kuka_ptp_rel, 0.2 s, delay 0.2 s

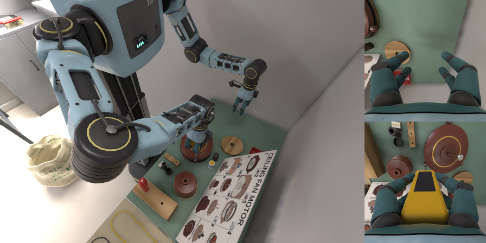R joints 80 39 -114 113 70 -66 0, 373 -125 986, 0 0 -100, 18 98 0, 35, tips 18 -26 130, 19 25 131, -19 25 131, -19 -25 131. L joints 20 10 -19 84 15 -100 -83, 485 188 952, 0 0 -100, 18 98 0, 60, tips 18 38 131, 19 -39 131, -19 -38 131, -19 38 131. Torso joints 902. Base. Camera 475 -452 1583, -28 54 -79, 90 43 -2

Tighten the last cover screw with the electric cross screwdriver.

R: PTP_REL {A1 -0.45, A2 -0.25, A3 -0.15, A4 -0.50, A5 -0.36, A6 0.35, A7 -0.02}
R: GRIP(20.4)
L: GRIP(60.0)
